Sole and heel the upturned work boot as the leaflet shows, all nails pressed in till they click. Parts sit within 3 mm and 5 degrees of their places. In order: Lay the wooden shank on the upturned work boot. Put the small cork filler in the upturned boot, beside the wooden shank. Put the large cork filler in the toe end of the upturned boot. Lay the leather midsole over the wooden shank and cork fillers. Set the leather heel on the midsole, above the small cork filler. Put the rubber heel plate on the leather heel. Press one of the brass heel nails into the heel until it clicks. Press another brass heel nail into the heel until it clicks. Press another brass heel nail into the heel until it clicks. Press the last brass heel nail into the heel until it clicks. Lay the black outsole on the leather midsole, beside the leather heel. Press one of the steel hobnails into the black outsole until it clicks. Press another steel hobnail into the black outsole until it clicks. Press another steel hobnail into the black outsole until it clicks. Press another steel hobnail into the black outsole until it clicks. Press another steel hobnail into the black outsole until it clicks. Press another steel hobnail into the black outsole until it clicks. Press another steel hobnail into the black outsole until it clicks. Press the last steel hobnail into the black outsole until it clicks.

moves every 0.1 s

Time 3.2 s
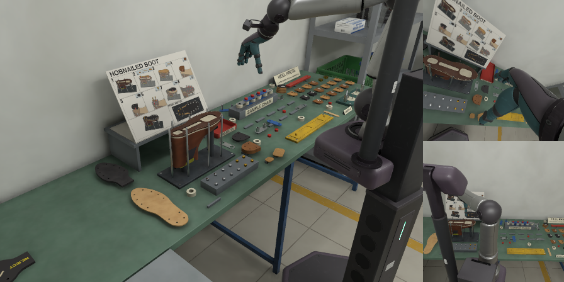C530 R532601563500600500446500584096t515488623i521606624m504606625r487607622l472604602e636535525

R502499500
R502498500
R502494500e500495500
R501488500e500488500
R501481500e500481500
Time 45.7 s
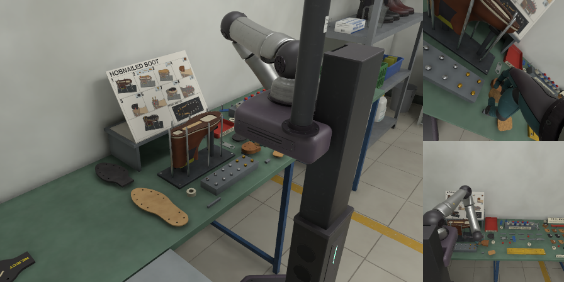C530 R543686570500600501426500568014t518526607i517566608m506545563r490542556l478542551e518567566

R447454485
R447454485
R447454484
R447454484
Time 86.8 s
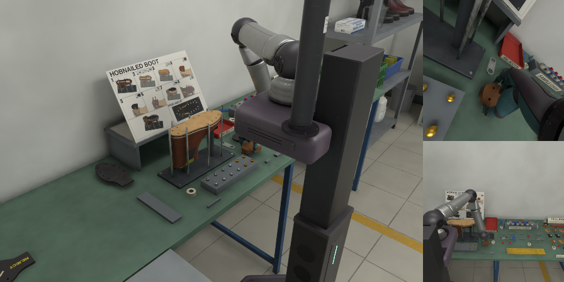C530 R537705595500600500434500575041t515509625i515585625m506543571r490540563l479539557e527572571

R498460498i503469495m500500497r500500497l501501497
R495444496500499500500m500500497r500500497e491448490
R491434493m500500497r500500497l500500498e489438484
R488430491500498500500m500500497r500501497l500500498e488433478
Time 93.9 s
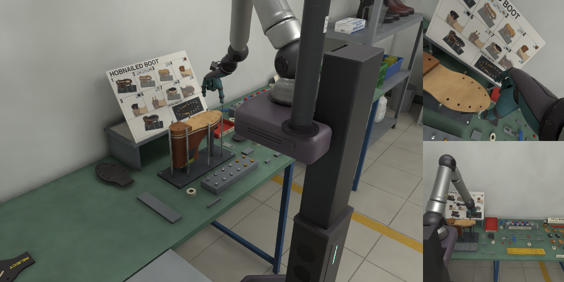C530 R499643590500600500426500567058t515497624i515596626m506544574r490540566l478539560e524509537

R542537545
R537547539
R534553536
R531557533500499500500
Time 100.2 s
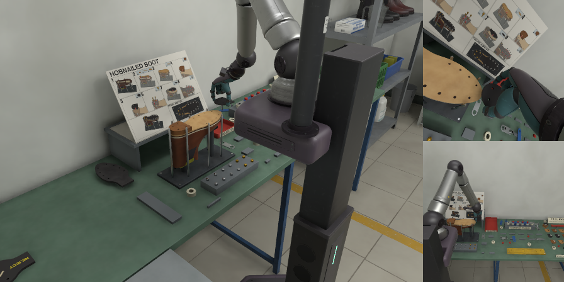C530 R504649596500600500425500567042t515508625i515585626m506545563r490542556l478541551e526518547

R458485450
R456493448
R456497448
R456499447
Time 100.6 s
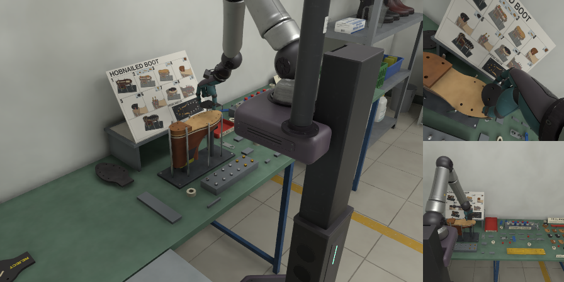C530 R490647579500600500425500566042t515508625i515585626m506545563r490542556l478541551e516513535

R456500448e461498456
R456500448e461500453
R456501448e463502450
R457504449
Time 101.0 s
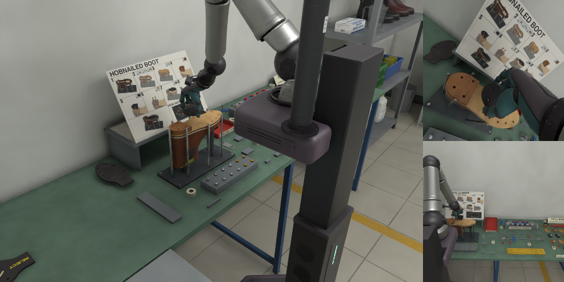C530 R475647562500600500425500567042t515508625i515585626m506545563r490542556l478541551e504512520

R460507451
R468507460
R477506471
R488504484
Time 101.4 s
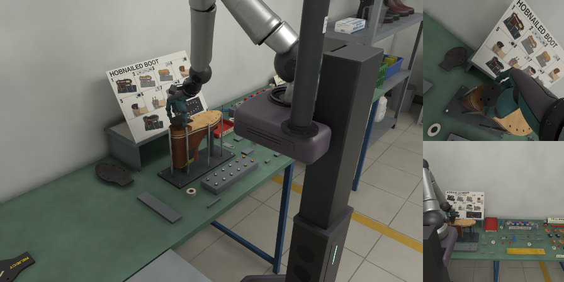C530 R464649548500600500425500567042t515508625i515585626m506545563r490542556l478541551e495514505

hold
hold
hold
hold
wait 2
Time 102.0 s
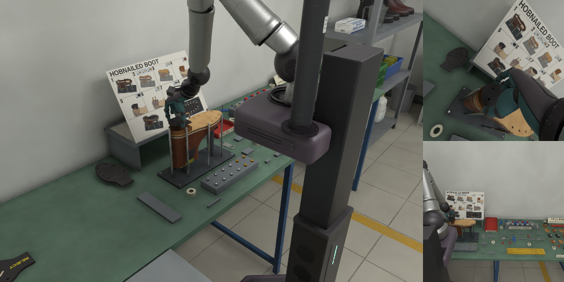C530 R464650548500600500425500566042t515508625i515585626m506545563r490542556l478541551e494515504

hold
R502500501
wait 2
R502499500
hold
R502500500
R501504499
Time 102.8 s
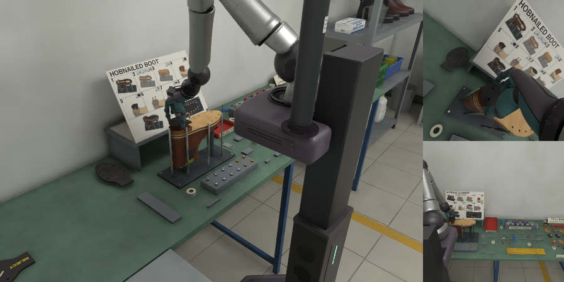C530 R464650548500600500425500566042t515508625i515585626m506545563r490542556l478541551e494515504

R500509498
R499510498
R499509499t499514499
hold
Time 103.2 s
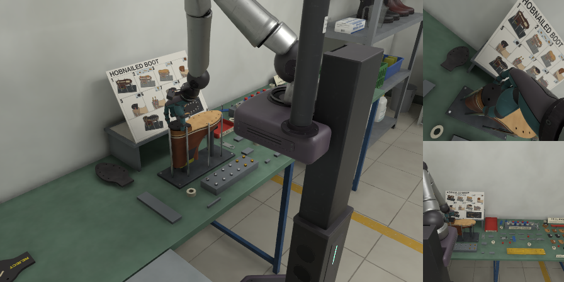C530 R463653547500600500425500566042t515508624i515585626m506545563r490542556l478541551e492518504

R502502500
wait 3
Rt501511500i500490500
Rt500504500i500497500
Rt500499500i500501500
Rt500497500i500503500
Rt500495500i500504500
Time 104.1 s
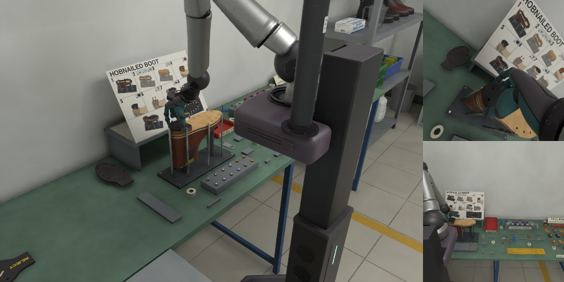C530 R463654547500600500425500566045t514506624i515587626m506545563r490542556l478541551e491519504

Rt500494500i500506500m500499505r500500503l500500503
Rt501496500m500498507r500499504l500499503
Ri500502500m500498508r500498507l501498506
R501498500m500500506l500499503
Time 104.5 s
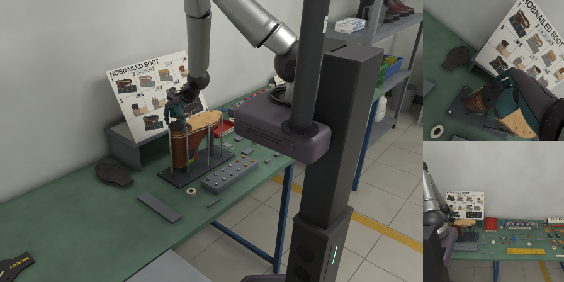C530 R463654547500600500425500566052t515501625i515593626m506543570r490541561l478540555e491519504

R501492500m500501504r500501503l500500503
R502485500r500500502l500500502
R502482500m500500501r500500502
R502483500m500500501
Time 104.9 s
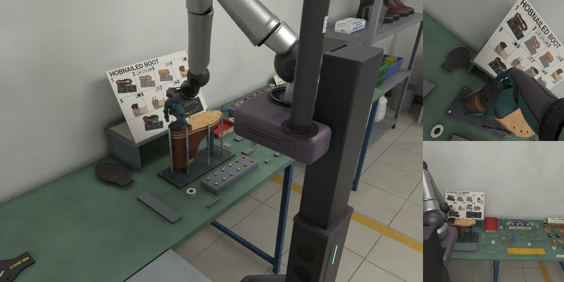C530 R463650547500600500425500566052t515501625i515593626m506544574r490541565l478540558e494515503

Rl501500501
R501494500
Rr500499501
Rl500499501
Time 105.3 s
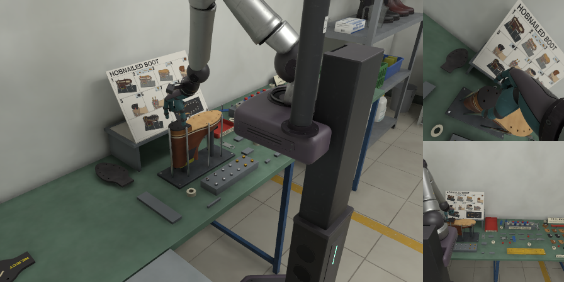C530 R463647547500600500425500566052t515501625i515593626m506544574r490540566l479539559e496513503

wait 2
Ri500501500
Rt500497500i500504500
Rt500492500i500508500
Rt500489499i500510499
Rt500491498i500508498
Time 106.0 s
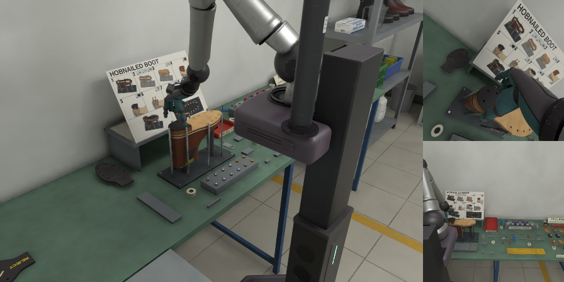C530 R463647547500600500425500566068t515491624i515603624m506544574r490540566l478539560e496513503

hold
hold
hold
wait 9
R514499499500496500500t500508502i500496502
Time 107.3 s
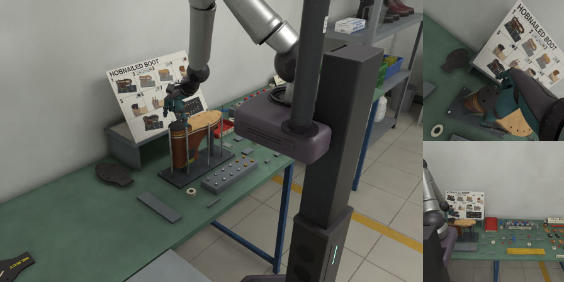C530 R463647547500600500425500566072t515488623i515606624m506544574r490540566l478539560e496513503

R528499498500493501500t500516501i500488502
R546499496500489501500t500516497i500488501
R557500495500486501500t500512494i500487495e517495529
R564501493500484501500t501511487i500489489
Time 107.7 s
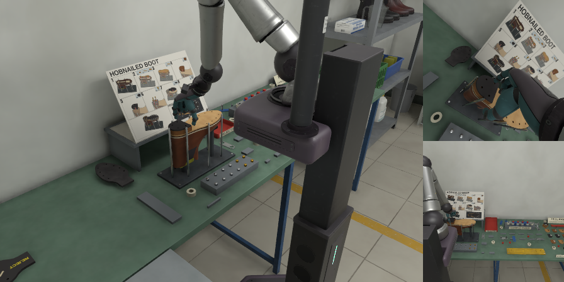C530 R475647547500600501419499558046t515506621i515590624m506544574r490540566l478539560e500511510

R567503493500483501500t501510486i501487483
R566508494500483501500t501511489i501490488
R564516497500486500500t501512495i501490494
R559527501500493500500t501510498i501491499
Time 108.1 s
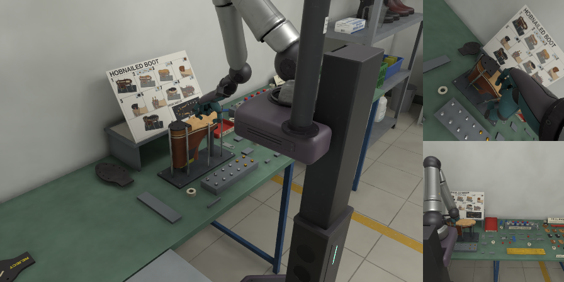C530 R496650545499600501409498542024t516521607i516575608m506544574r490540566l478539560e504514523

R553537505500502501500t500505499i500499499
R546546508500508501500t500500499i500498499m500500499r500501498l501501499
R540552511500511501500t501503500i501495500m500499500r500501500l501500500
R535555513500511500500t501501500i501495500
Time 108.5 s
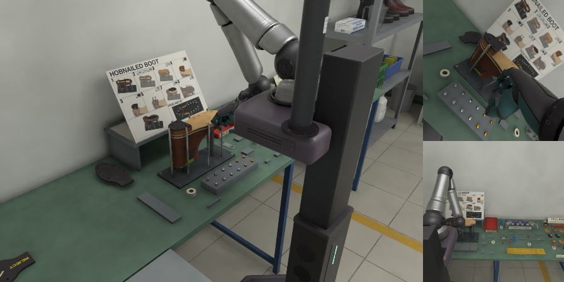C530 R512664548498600501411498546015t517526606i517569607m506544574r490541566l479539559e501535543

R534557514500512500500t500502500i500495500m500500501r500500501e505575543
R532557514500512500500t500502500i500497500e512573537
R532557514501512501500t500502500e515572532
R532555513501511501500t500500499i500498500m500500499r500500499
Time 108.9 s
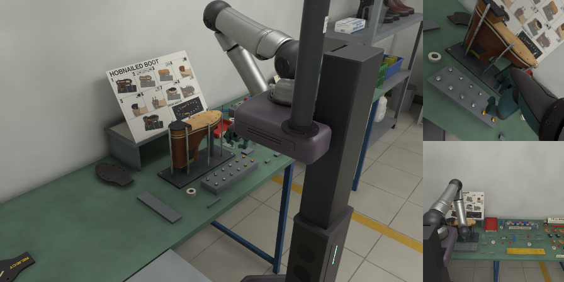C530 R523683553498600501418498558010t517529606i518564608m506543575r490540566l479539560e504559556

R530552512501510501500t500503498i501495498m500500497r500500497l500500498
R525542510501509500500t501500500i500499500m500501500r500500499l500500499
R518531507501507500500t500503500i500497499m500500499r500500499l500501499
R510517504t500500501i500502501m500500502r500500501l500500501
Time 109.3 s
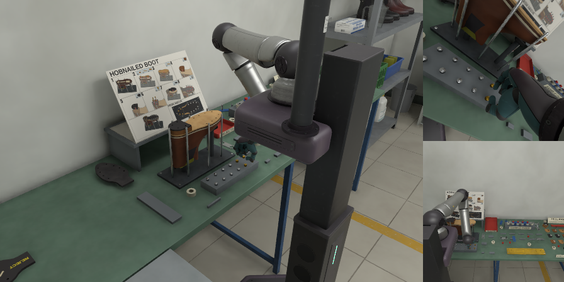C530 R531698557497600502425496566007t518530606i518562607m506544573r490540565l479539559e511576563

R505508501r500500501
R502502500500500500500t500499501
R501500499
hold
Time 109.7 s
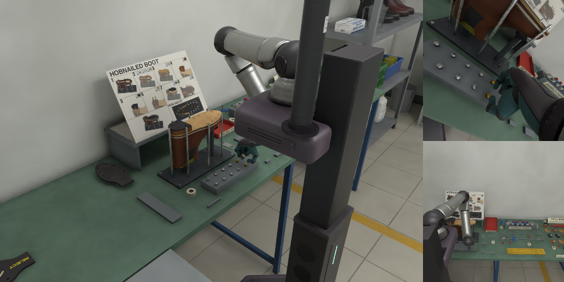C530 R532700557497600502426496567008t518530606i518563608m506543574r490540566l478539559e512578563

hold
hold
R501506500
R501512500
R501515499
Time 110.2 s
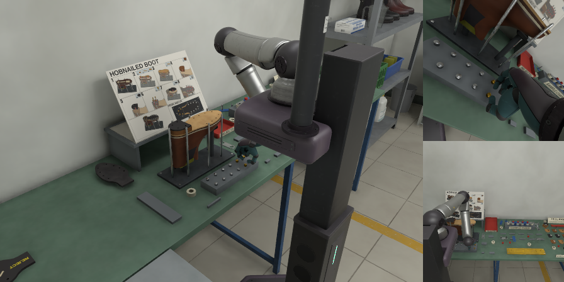C530 R532702557497600502426497567008t518530607i518563608m506543574r490540566l478539559e512580563

R500513499t500505500i500495500
R500508499
R500505500i500495500
Rt500502500i501495500
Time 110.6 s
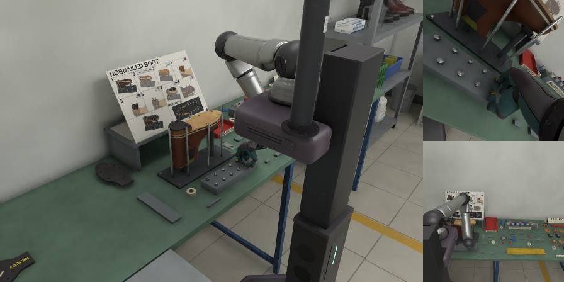C530 R532705557497600502426497567001t518535607i518559608m506543574r490540566l478539559e513583564

Rt500496500i501495500
Rt500498499i500499499m500500499
Rt500502498i500498498m500500497r500500497l501501498
hold
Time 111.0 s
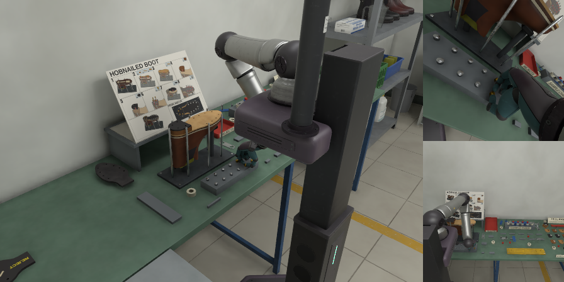C530 R532705558497600502426497567002t518533606i519557607m506544573r490540565l479539559e513583564

Rt500504499i500498499m500500497r500500497l501500497
Ri500497499m500500497r500500497l500500498
R501498499i501496499m500500497l500500498
R501486499m500500497r500500497l500500498
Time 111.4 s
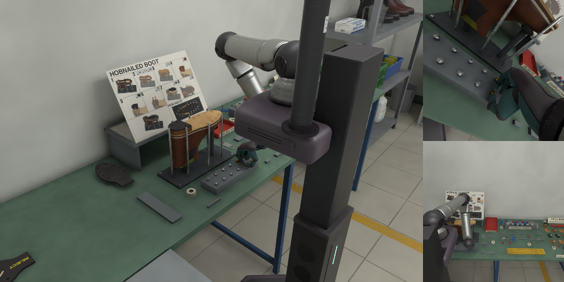C530 R532705558497600502426496567001t517534606i518557608m506544569r490540561l479540556e513583564

R501472499
R500453500t501504498i501496498m500500497r500501498l500501498
R499441499
R491435500e487433486
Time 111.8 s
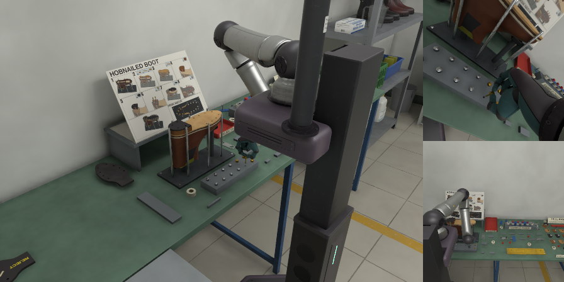C530 R532693558497600503426496567001t518534606i519557608m506544566r490541559l478540553e512571563

R480437499t501504499i500496498m500501499r500501499l500501499
R466443500
R454450500
R448454500
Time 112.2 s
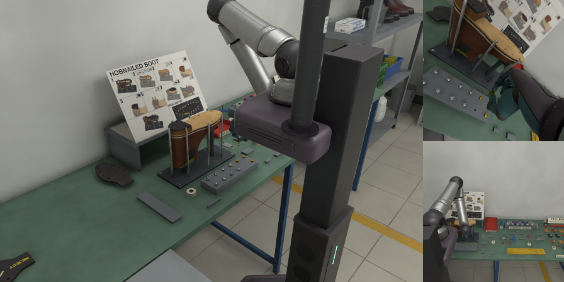C530 R523673558497600503426496567001t518534607i519556608m506545565r490542558l478541553e506547554

R446455499t500503498i500497499
R445455500i500498499m500500502r500500501l501499501
R445455500
R445456500t500502499m500499502r500500502l501499502
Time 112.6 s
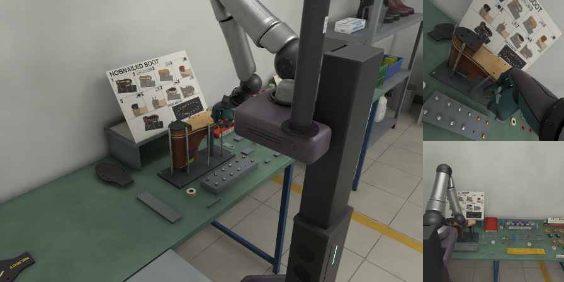C530 R504659558498600502426497567001t518534606i518557608m506544566r490542559l479541553e503524536

R444457500
R442462501
R439469501
R436483501
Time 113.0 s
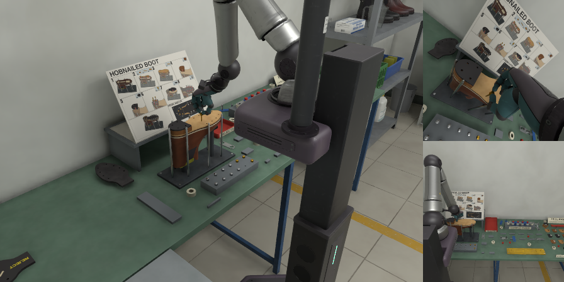C530 R485646558498600502426497567001t518534606i518557608m507544567r490542560l479540555e507510520

R437495501
R447504500
R462507500
R479505500
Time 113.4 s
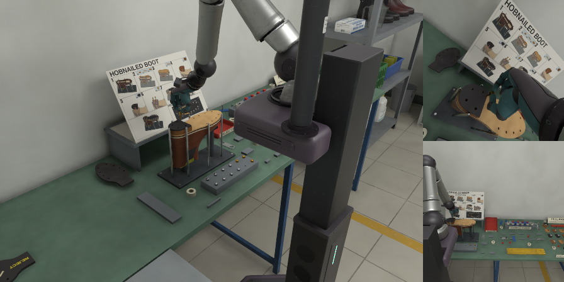C530 R466645558498600502426497567001t518534606i518557608m507544567r490542560l479540555e502512514

hold
hold
hold
hold
R501501500
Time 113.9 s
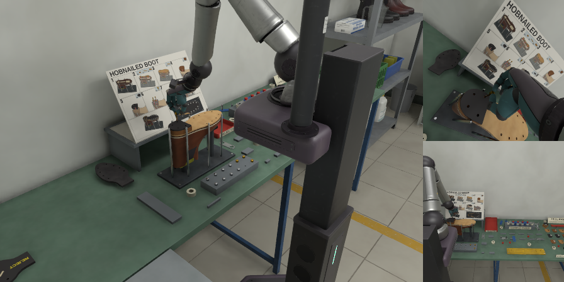C530 R464646558498600502426497567001t518534606i518557608m507544567r490542560l479540555e500513513

R502503500
R502505500e494506499
R502506501
R502508500
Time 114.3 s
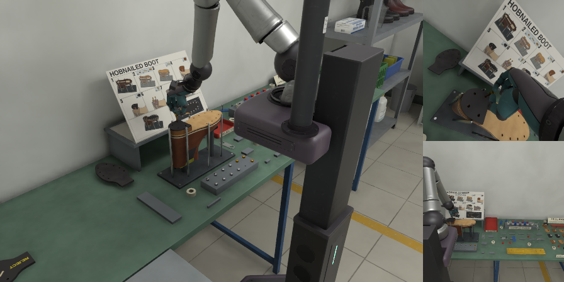C530 R464648558497600502426496567001t518534606i518557608m507544567r490542560l479540555e499514513

R502508500
R502509500
R502508500
R502506500
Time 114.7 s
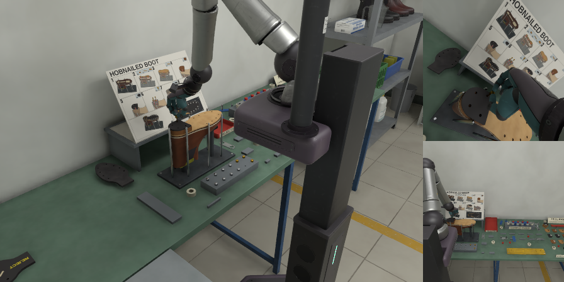C530 R464650558497600503426496567001t518534606i518557608m507544567r490542560l479540555e497516514

hold
hold
Ri501496499
R502501499t501503499l500500499
